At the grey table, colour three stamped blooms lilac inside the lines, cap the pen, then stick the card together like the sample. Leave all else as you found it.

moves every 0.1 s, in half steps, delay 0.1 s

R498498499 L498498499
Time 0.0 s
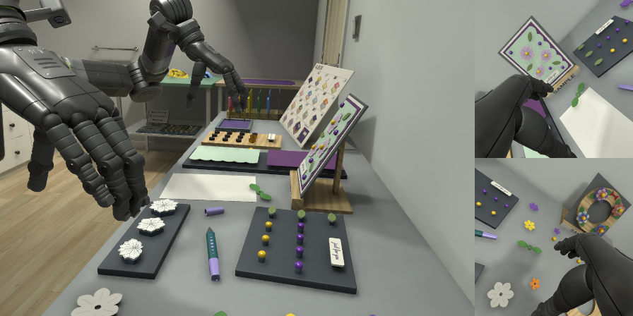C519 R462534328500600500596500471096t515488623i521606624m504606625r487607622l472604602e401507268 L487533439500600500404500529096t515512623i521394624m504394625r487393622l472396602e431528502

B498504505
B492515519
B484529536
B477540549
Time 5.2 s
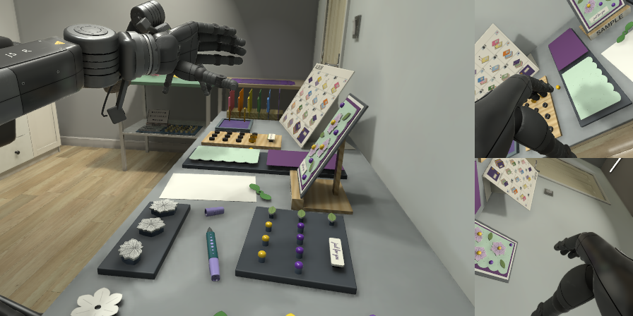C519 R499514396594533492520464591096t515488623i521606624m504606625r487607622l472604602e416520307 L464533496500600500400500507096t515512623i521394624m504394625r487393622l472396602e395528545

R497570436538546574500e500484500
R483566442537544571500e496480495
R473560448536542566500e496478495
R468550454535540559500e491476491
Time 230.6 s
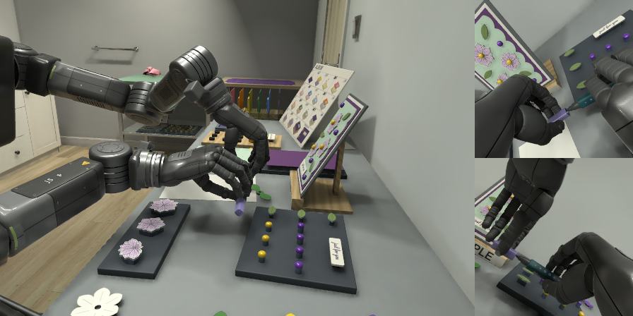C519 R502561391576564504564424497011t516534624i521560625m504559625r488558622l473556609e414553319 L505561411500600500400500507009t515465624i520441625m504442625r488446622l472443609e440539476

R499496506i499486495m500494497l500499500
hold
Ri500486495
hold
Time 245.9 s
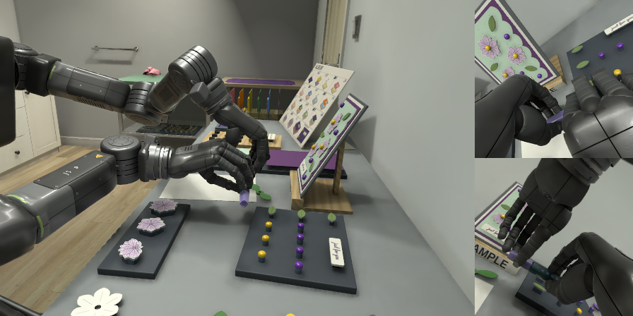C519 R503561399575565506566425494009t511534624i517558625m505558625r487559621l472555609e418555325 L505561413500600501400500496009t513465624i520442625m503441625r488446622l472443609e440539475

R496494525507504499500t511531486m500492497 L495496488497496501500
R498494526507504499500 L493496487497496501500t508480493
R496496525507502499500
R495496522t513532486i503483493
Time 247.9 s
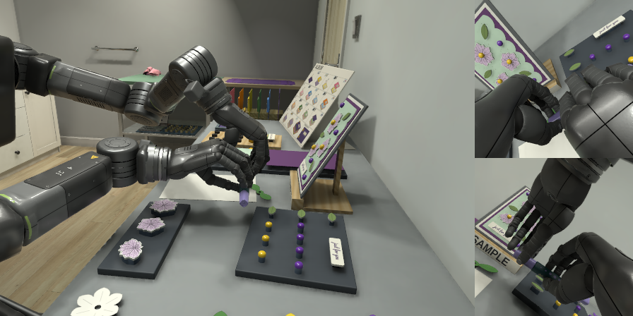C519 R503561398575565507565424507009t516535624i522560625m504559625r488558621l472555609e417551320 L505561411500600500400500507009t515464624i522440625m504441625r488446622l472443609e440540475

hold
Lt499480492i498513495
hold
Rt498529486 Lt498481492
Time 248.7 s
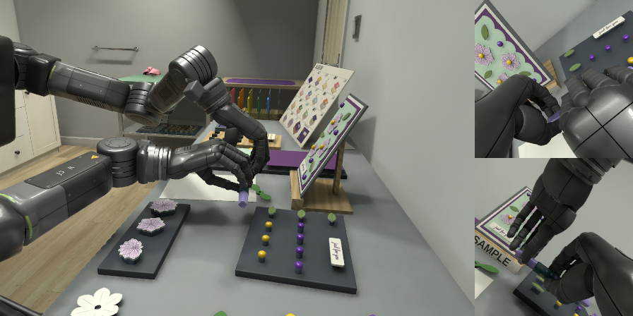C519 R503561398575565507565424508009t513535624i516559625m504559625r488558621l472555609e417551321 L505561411500600500400500506011t515465624i521439626m504440626r488446622l472443609e440539475

Lt500501500i500498500m500498500r500498500l500498500
Rt496526489i504480492m501492497r500498499 Lt499502500i500498500m500497500r500497500l500497500
Rt495520492i504483494m500494498r500499500 Lt500502500i500497500m500497500r500496500l500496500
Ri504484494 Lt500510500i500493500m500492500r500489500l500491500
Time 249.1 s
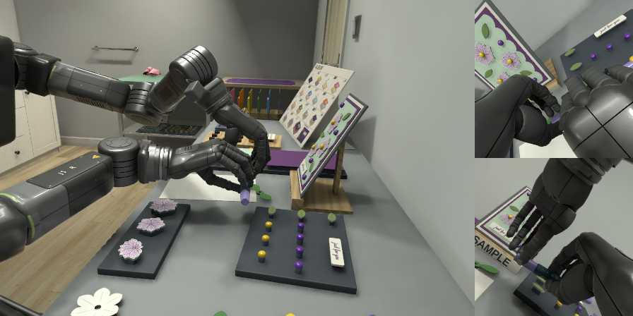C519 R503561399575565507565424507009t509534624i519558625m505559625r488560622l472556609e417551321 L505561411500600500400500506015t514467624i521437626m504437626r488443622l472441609e440540476

Rt499521492i502487495 Lt501512500i500493500r500491499l500489500
Rt503522492i501490496r500495498 L497496501t501513500r500491500l500489500
L497494501t501504500r500493500
L498488504
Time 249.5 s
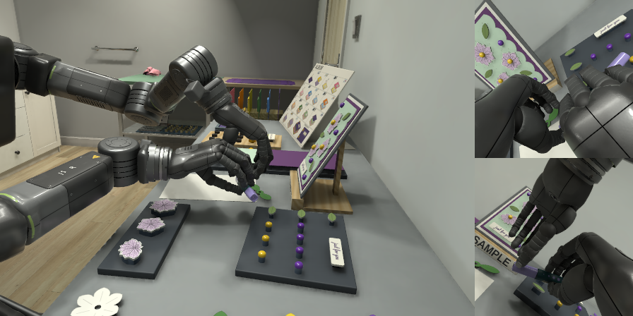C519 R503561399575565507565424507009t506533624i522556624m504559625r487561622l473555609e417551321 L505560411500600500400500506035t515480624i521430626m504430626r488432621l472428609e440539476

Rt505523492i499492497 L499480506t500497500
L499476515500494504500
L497478523500486509500
L497488532499480515500
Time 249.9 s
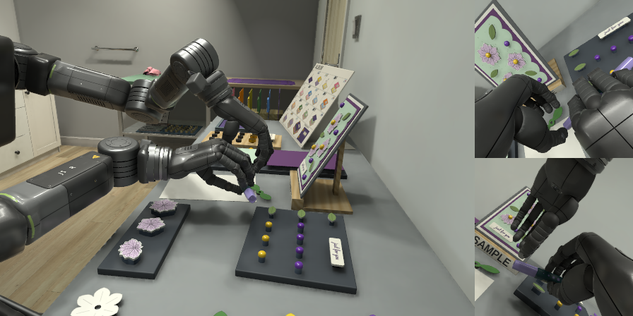C519 R503561399575565507565424507009t507533624i522556625m504559625r487561622l473555609e417551321 L505557414497600500400497502032t515477624i521430626m504430626r488429622l472428609e441537476

Rt505523492i499490496 L497498537497476519500e505484503
L497504541498472521500e504476509
Rt506523492 L496504543498470521500e505470512
L497502537497474519500e504472509
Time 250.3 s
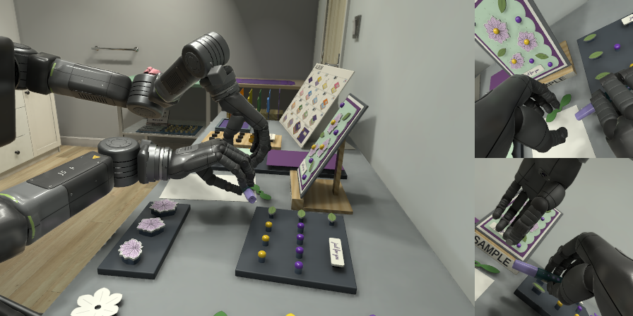C519 R503561399575565507565424507009t508533624i522556625m504559625r487561622l473555609e417551321 L504557422483598497403483483032t515477624i521430626m504430626r488429622l472428609e441533478

L497502528500480513500e503480506
L499500515500488509500e503486504
Rt507523491
hold
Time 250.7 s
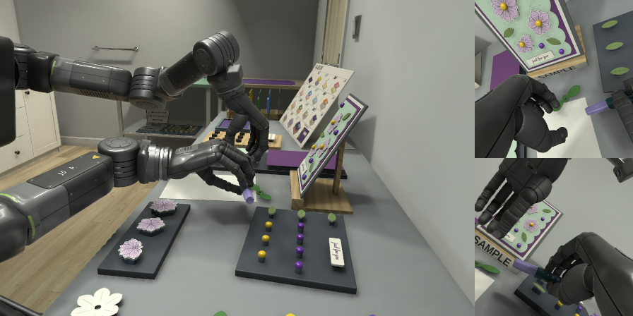C519 R503561399575565507565424507009t509533624i522557625m504559625r487560622l473555609e417552321 L504558425476597494407476474032t515477624i521430626m504430626r488429622l472428609e442530479

L497498501
R497496501
hold
Rt505523492i498487495
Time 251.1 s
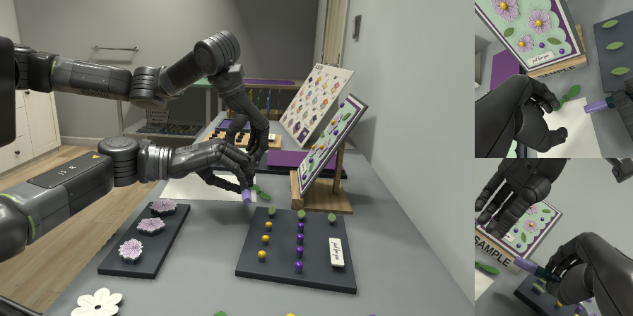C519 R503561399575565507565424507010t510534624i522558625m504559625r487559622l473555609e417552321 L503558425476597494407476474032t515477624i521430626m504430626r488429622l472428609e442530479

hold
hold
hold
R496498498499500502500
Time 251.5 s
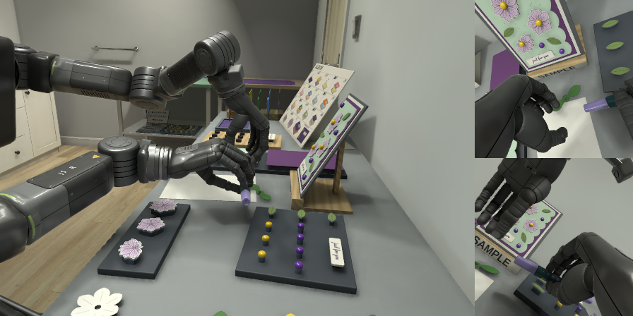C519 R503561399575565507565424507010t510534624i520558625m504559625r487559621l473555609e417552321 L503558425476597494407476474032t515477624i521430626m504430626r488429622l472428609e442530479

R495498493499500506500
R491496486501500512500
R490496481502498519500e499472479
R488498471501498525500e499464472
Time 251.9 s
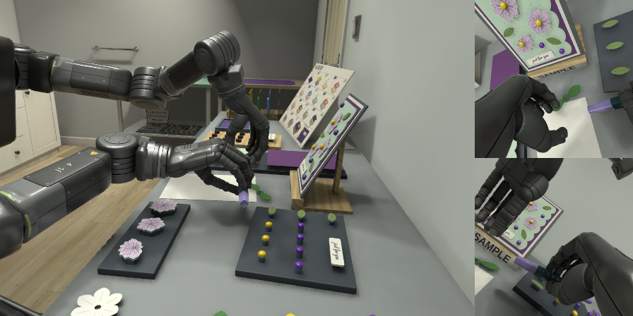C519 R502561396570571507571430508010t510534624i520558625m504559625r487559621l473555609e417549318 L503558425476597494407476474032t515477624i521430626m504430626r488429622l472428609e442530479

R486498466502498530500t506524491i500486494m501494497e495462470
R484500462502500535500t506523492i500487495r501498499e493462469
R481500463502498535500t506524491i500486494e493460469
R481502463501498537500t506523492i499487495
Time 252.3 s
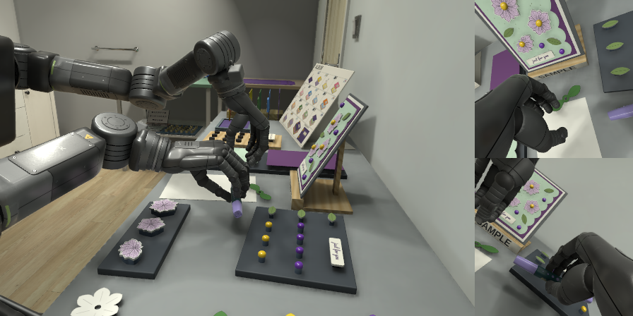C519 R497563388549587509586450508010t510533624i521558625m505558625r488559621l473555609e416541312 L503558425476597494407476474032t515477624i521430626m504430626r488429622l472428609e442530479

R482504461501498537500t506526490i499485494
R482504461501500537500t506525491i499486495r500498499
R482506461502500535500t506523492i500487495m500495498
R484508462502498535500
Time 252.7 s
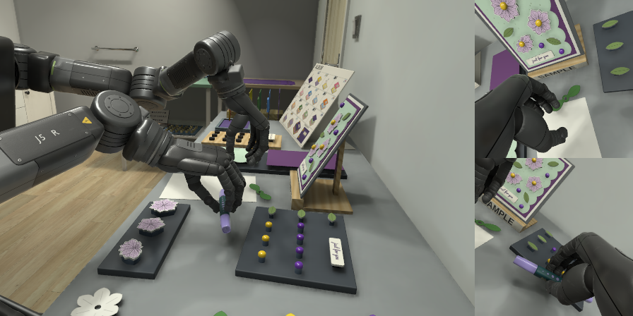C519 R494564381529595510595470508010t511534624i521558625m505559625r488559621l473555609e414534307 L503558425476597494407476474032t515477624i521430626m504430626r488429622l472428609e442530479

R483510464502498535500i499486494
R483512467501498532500
R485516472501498528500
R489522478500498522500
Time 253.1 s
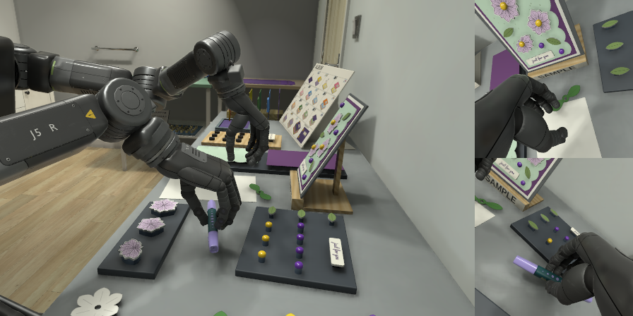C519 R490568373505599512599494509010t511534624i521558625m505559625r488559621l473555609e412531305 L503558425476597494407476474032t515477624i521430626m504430626r488429622l472428609e442530479

R492526485501500516500e498498499
R495528493500500509500
R496526498
R497522501
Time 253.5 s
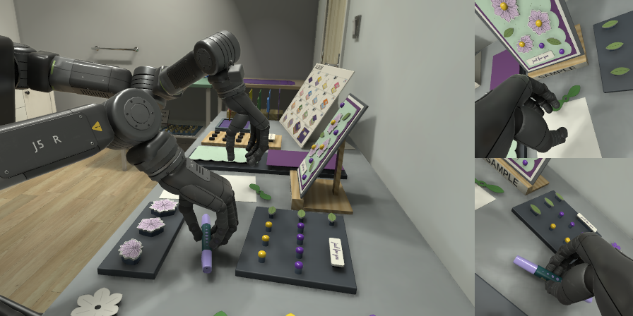C519 R489574371499599512600500509010t511534624i521558625m505559625r488559621l473555609e412532304 L503558425476597494407476474032t515477624i521430626m504430626r488429622l472428609e442530479

R499516502
R499508502
R498504504
R497500501
